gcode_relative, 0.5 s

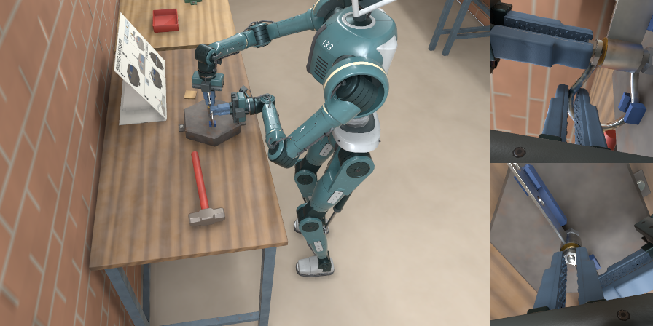R 511 -54 125, -1 0 -100, -99 15 1, 12. L 494 -6 120, 97 23 0, -1 5 -100, 9. Base. Camera 334 1164 1138, 2 -67 -75, -100 -3 0

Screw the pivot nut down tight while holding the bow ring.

T1 G91 G1 X0.0 Y0.0 Z0.0 A0.0 B0.0 C-0.2 S27.2
T2 G91 G1 X0.0 Y0.0 Z0.0 A0.0 B0.0 C0.0 S0.2
